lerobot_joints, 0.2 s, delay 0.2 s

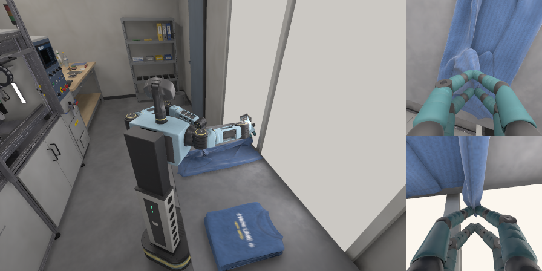R joints 90 48 -107 61 70 -57 -12, 659 -460 939, 41 -31 -86, 78 61 15, 0, tips 18 -6 131, 19 9 131, -19 6 132, -19 -4 132. L joints 90 -10 -96 94 -99 85 -18, 325 -144 962, 15 -1 -99, -54 -84 -7, 0, tips 19 2 131, 19 -7 133, -19 -7 132, -19 7 132. Torso joints 728. Base. Camera -704 -573 1810, 77 32 -56, 38 -92 1
{"right_j1.pos": 89.7, "right_j2.pos": 48.3, "right_j3.pos": -107.1, "right_j4.pos": 61.4, "right_j5.pos": 70.2, "right_j6.pos": -56.8, "right_j7.pos": -12.0, "right_grip.pos": 0, "right_thumb_x.pos": 17.8, "right_thumb_y.pos": -6.1, "right_thumb_z.pos": 131.2, "right_index_x.pos": 18.6, "right_index_y.pos": 8.9, "right_index_z.pos": 131.3, "right_middle_x.pos": -18.6, "right_middle_y.pos": 5.5, "right_middle_z.pos": 131.9, "right_ring_x.pos": -18.6, "right_ring_y.pos": -3.6, "right_ring_z.pos": 132.3, "left_j1.pos": 89.9, "left_j2.pos": -9.9, "left_j3.pos": -96.0, "left_j4.pos": 94.3, "left_j5.pos": -99.3, "left_j6.pos": 85.5, "left_j7.pos": -17.8, "left_grip.pos": 0, "left_thumb_x.pos": 18.6, "left_thumb_y.pos": 2.0, "left_thumb_z.pos": 131.4, "left_index_x.pos": 18.6, "left_index_y.pos": -6.8, "left_index_z.pos": 132.6, "left_middle_x.pos": -18.6, "left_middle_y.pos": -7.3, "left_middle_z.pos": 132.4, "left_ring_x.pos": -18.6, "left_ring_y.pos": 7.4, "left_ring_z.pos": 132.4, "t1.pos": 727.9, "forward.pos": 0.0, "left.pos": 0.0, "turn_left.pos": 0.0}

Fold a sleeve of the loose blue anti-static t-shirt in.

{"right_j1.pos": 88.0, "right_j2.pos": 53.7, "right_j3.pos": -107.0, "right_j4.pos": 65.4, "right_j5.pos": 70.7, "right_j6.pos": -54.8, "right_j7.pos": -13.7, "right_grip.pos": 0, "right_thumb_x.pos": 18.2, "right_thumb_y.pos": 22.3, "right_thumb_z.pos": 111.6, "right_index_x.pos": 18.6, "right_index_y.pos": -31.6, "right_index_z.pos": 99.6, "right_middle_x.pos": -18.6, "right_middle_y.pos": -34.2, "right_middle_z.pos": 98.0, "right_ring_x.pos": -18.6, "right_ring_y.pos": 37.7, "right_ring_z.pos": 95.7, "left_j1.pos": 87.2, "left_j2.pos": -13.2, "left_j3.pos": -100.1, "left_j4.pos": 94.5, "left_j5.pos": -104.1, "left_j6.pos": 81.9, "left_j7.pos": -12.0, "left_grip.pos": 0, "left_thumb_x.pos": 18.0, "left_thumb_y.pos": -26.6, "left_thumb_z.pos": 110.7, "left_index_x.pos": 18.6, "left_index_y.pos": 34.7, "left_index_z.pos": 97.1, "left_middle_x.pos": -18.6, "left_middle_y.pos": 35.1, "left_middle_z.pos": 96.7, "left_ring_x.pos": -18.6, "left_ring_y.pos": -35.0, "left_ring_z.pos": 96.8, "t1.pos": 727.9, "forward.pos": 0.0, "left.pos": 0.0, "turn_left.pos": 0.0}
